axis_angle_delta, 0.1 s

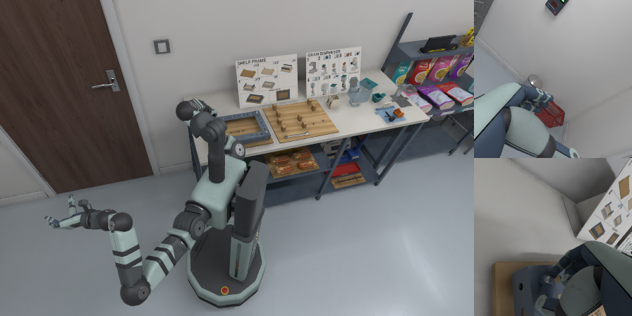R 339 -502 885, 0 0 -100, -16 -99 0, 4, tips 14 26 90, 15 49 92, 6 38 58, -8 35 53. L 463 397 1181, 93 -38 -5, -34 -88 34, 81, tips 13 10 103, 18 -89 104, 3 -89 105, -11 -90 102. Base. Camera -263 628 2081, 22 -60 -77, -92 -39 4

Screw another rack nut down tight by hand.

right position: 0.1 -0.1 -0.1; gripper: 0.9; thumb: 0.1 -0.3 -0.1; index: 0.0 0.4 0.0; middle: 0.0 0.0 -0.1; ring: 0.0 0.0 0.0
left position: 0.1 0.0 0.0; rotation: 1.00 -0.01 0.00 0.1
base: 0.0 0.0 0.0
